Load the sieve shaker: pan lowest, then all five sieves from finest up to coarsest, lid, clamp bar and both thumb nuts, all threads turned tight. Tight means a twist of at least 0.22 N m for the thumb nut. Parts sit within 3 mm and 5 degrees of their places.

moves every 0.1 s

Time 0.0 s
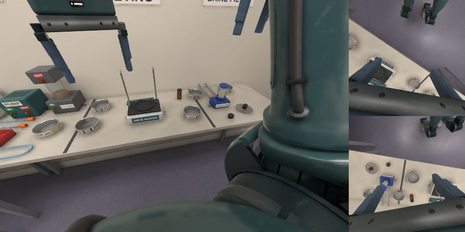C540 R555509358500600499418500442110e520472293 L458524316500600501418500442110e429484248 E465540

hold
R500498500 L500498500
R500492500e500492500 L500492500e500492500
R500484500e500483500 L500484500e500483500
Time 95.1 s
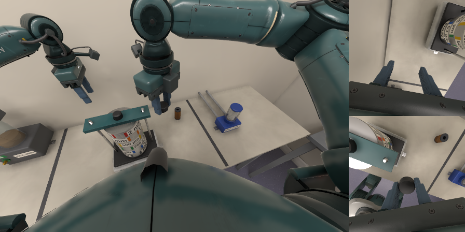C550 R491565311501600500558500581033e565517317 L415575338499600500533501406057e379531274 E493550

R464478499500487500500e464488499
R474484499501490501500e475489497
R484490499501494501500
R492495500500497500500
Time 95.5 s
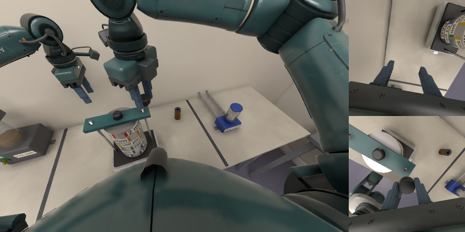C550 R478557311500600501545499590033e552512316 L415575338499600501533501406057e379531274 E493550

R496498501
hold
hold
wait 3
R501500499
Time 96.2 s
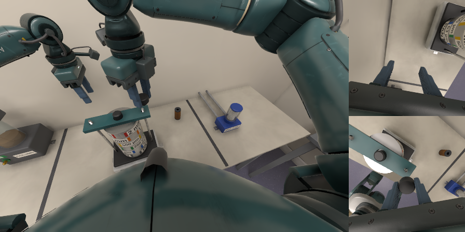C550 R477557311500600500544499590033e551512316 L415575338499600501533501406057e379531273 E493550

hold
hold
hold
R495506504
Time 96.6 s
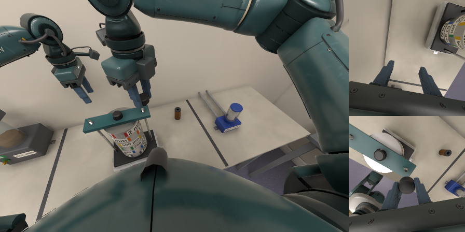C550 R477557311500600500544499590033e551512316 L415575338499600501533501406057e379531274 E493550

R491512506
R492515505
R495514504
R498512501
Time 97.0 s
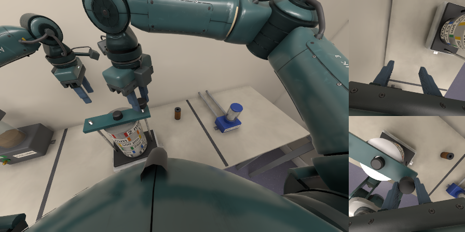C550 R474564313501600500544500590033e548516317 L415575338499600501533501406057e379531273 E493550

R499509500
R500508500
R500508500
hold
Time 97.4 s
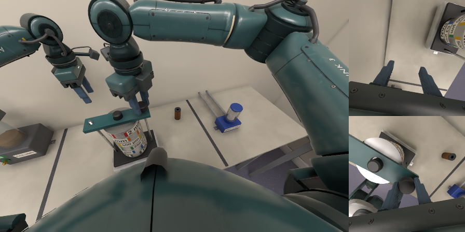C550 R474567313500600500544500590033e548518317 L415575338499600501533501406057e379531273 E493550

R500502500
hold
hold
R500502500500523501504e501495499
R500502500500546501500
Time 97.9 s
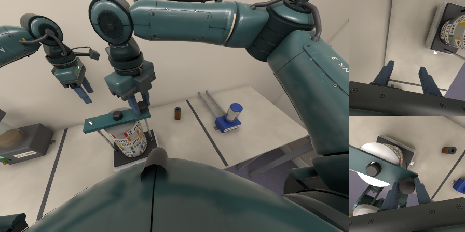C550 R474567313500600500564500577033e549517317 L415575338499600501533501406057e379531274 E493550

R500502500500554501500e500490497
R500502500500555500500 L500500500
R500502500500555501500
R500502500500555501500e501490497
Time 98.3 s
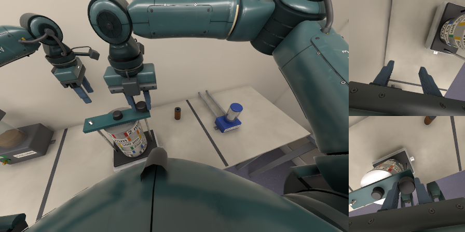C550 R474567313500600500600500505033e549513316 L415575338499600501533501406057e379531274 E493550

R500502500500556501500
R500502500500556501500
R500502500500555501500e500489496
R500502500500555501500
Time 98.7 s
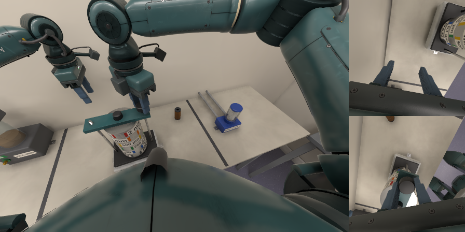C550 R474567313501600500571500429033e548508314 L415575338499600501533501406057e379531273 E493550

R500502500501555501500e500487494
R501502500501555501500
R501502500501555501500e500487494
R501502500501555501500
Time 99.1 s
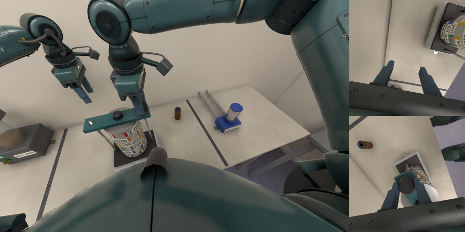C550 R474567313500600500495500400033e548503312 L415575338500600501533501406057e379531273 E493550

R501502500501556501500e498485492
R501502500500556500500
R501502500500555500500e496484490
R501502500501555500500
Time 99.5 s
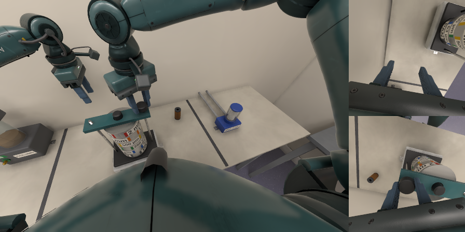C550 R474567313500600500423500436033e547496308 L415575338499600501533501406057e379531274 E493550

R501502500500555500500
R501502500500555501500e495484488
R501502500500556501500
R501502500500556501500
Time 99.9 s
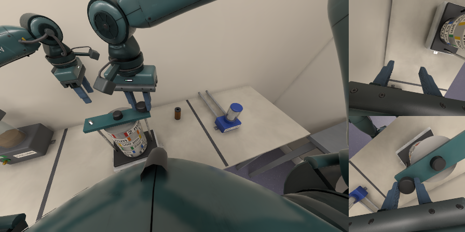C550 R474567313500600500400500504033e545490303 L415575338499600501533501406057e379531274 E493550

R501502500500555501500e492484485
R501502500501555501500
R501502500501555501500e494490490
R501502500500555501500
